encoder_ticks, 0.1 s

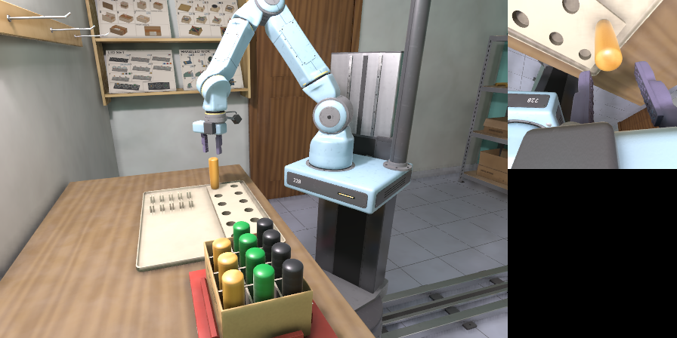R joints 71 31 48 127 -48 44 -23, 385 -213 153, 0 1 -100, 26 -97 -1, 41. Torso joints 514. Camera 996 536 427, -68 -66 -33, -69 72 -2
2860,2396,2595,3490,1498,2549,1784,41,514

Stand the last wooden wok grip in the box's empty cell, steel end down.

2843,2409,2574,3496,1483,2527,1809,41,514
